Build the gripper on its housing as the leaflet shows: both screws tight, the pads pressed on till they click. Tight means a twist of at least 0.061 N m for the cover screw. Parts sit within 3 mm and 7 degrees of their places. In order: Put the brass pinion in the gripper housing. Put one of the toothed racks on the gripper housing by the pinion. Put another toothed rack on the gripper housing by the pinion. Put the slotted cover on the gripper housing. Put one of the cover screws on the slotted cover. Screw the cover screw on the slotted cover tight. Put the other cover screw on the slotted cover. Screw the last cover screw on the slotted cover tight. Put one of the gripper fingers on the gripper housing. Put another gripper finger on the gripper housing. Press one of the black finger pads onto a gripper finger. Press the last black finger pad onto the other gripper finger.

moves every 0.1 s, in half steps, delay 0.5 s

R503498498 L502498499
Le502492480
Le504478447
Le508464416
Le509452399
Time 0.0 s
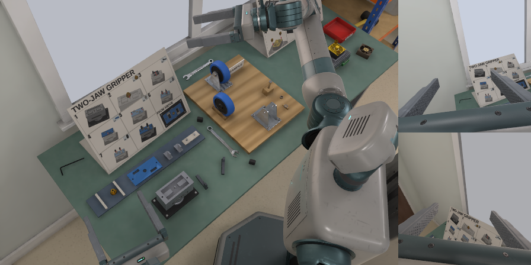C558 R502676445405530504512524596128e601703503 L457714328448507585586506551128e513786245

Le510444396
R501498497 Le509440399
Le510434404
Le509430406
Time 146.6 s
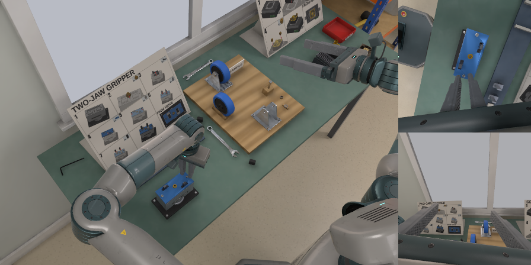C558 R574676429425530558565524572128e688703420 L502773380499600497405500530034e455689314

L497504523487406495500e513508516
L499504523488406493500
L498504521489406491500
L498504521490406487500
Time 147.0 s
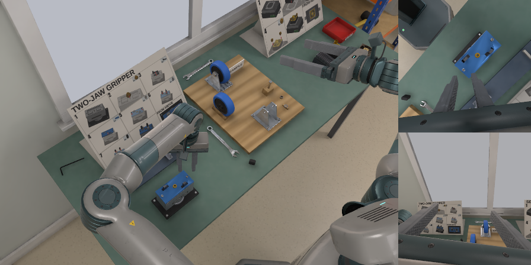C558 R574676429425530558565524572128e688703420 L502772384502599489402500482034e459690320

L498504521491406485500
L498504521493406486500
L500506522495406485500e476514475
L500506522497406486500e474506470
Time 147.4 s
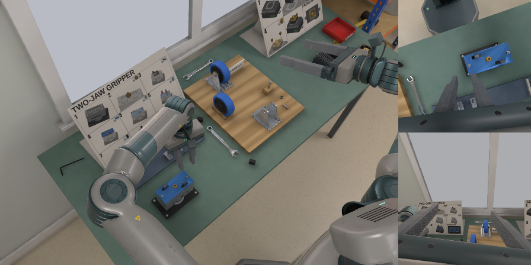C558 R574676429425530558565524572128e688703420 L502773388512598485422500437034e461691321

L500506522498406484500e470502462
L498504521501406483500
L498504521502406484500
L498504521505406483500
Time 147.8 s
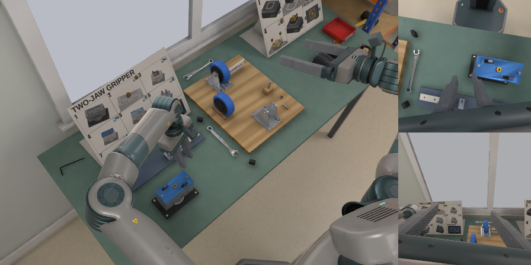C558 R573676429425530558565524572128e688703420 L502774392526596489462500408034e458694319

L498504521507406483500
L498506521509406484500
L498506521510408487500
L499506519512410487500e502438484
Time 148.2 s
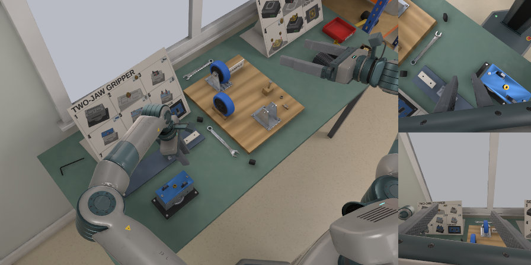C558 R574676429425530558565524572128e688703420 L502775396535594504511500401034e453693312

L499504517511420489500e521418502
L501504513510430491500e536408517
L500502511509440493500e541418526
L501504509509444495500e533448524
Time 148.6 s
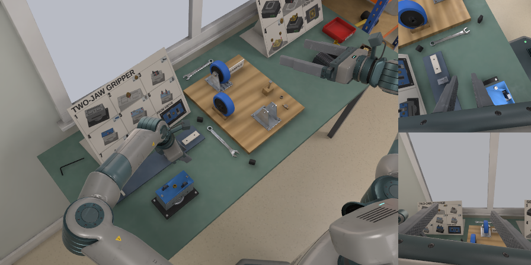C558 R574676429425530558565524572128e688703420 L501777399535590525557500418034e449690305

L500504506509446495500e512492513
L501506507509446495500e490538504
L500506511510442496500e478574502
L498508516512432498500e483592515
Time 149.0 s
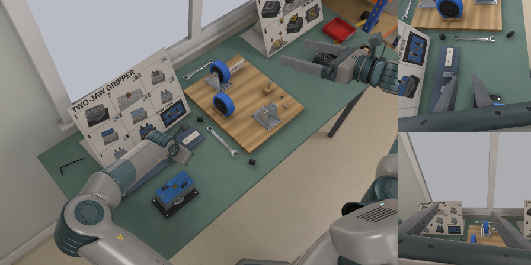C558 R574676429425530558565524572128e688703420 L501778403525587543586501449034e453677306

L494508519515420500500e498594532
L495508522517412501500e519584553
L496510524518406503500e544572577
L495512522519408506500e559566587
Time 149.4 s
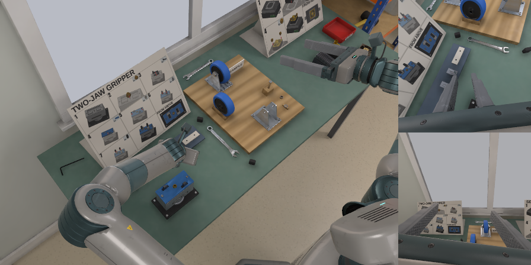C558 R574676429425530558565524572128e688703420 L501779404513585552597500475034e453679308

L497516518517410507500e575560596
L498516510514422508500
L498514504510438506500
L498510499507460505500
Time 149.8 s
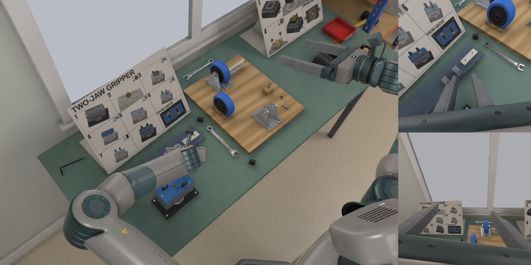C558 R574676429425530558565524572128e688702419 L500781407491581558599500515034e454691314

hold
hold
hold
hold
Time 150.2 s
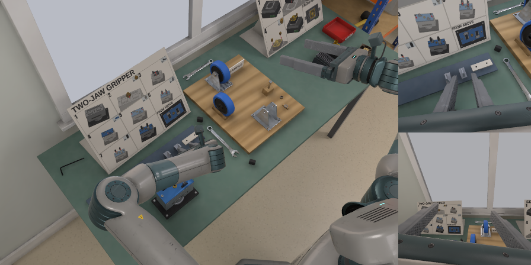C558 R574676429425530558565524572128e687703420 L500784410463576553582500557034e465700327

L501498498
hold
hold
L492506508
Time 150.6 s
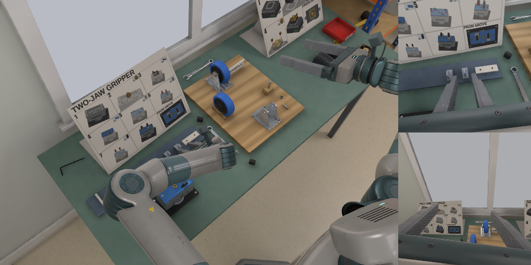C558 R574676429425530558565524572128e687703420 L499785410455574550574500567034e467702329

L482514517
L473528530
L466538536
L462548539e505534504
L466550536e510536508
L471548529e507534505
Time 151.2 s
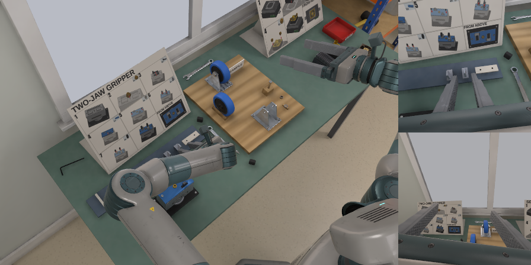C558 R574676429425530558565524572128e687703420 L499785411455574550574500567034e468702330

L477538523e507532505
L486526514e507524505
Le502512501
hold
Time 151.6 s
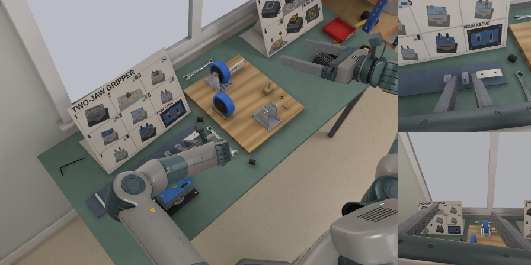C558 R574676429425530558565524572128e687703420 L494791416455574549574500568034e468707330

hold
hold
L499496497502500501467
hold
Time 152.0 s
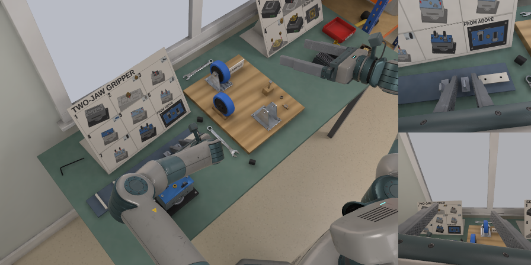C558 R574676429425530558565524572128e688703420 L491798420455574549574500567034e469711331

hold
hold
hold
hold
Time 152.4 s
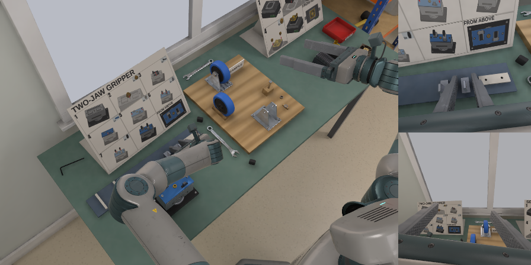C558 R574676429425530558565524572128e688703420 L490798420455574550574500567034e469711331

L501476498
L500450496
L499412482e486440488
L496390464498500499500e474420474
L491386433e458412455
L486394408e449416440
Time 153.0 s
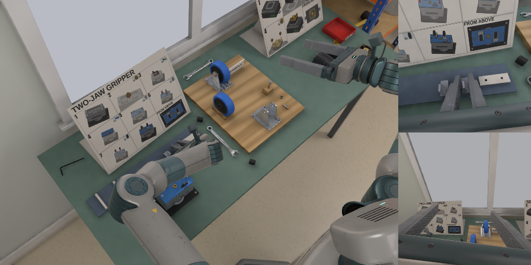C558 R574676429425530558565524572128e688703420 L490798421455574550574500567019e469711331

L483414385496500498500e440428425
L481432369e438440418
L479448357496500498500e437454411
L479460351e439462408
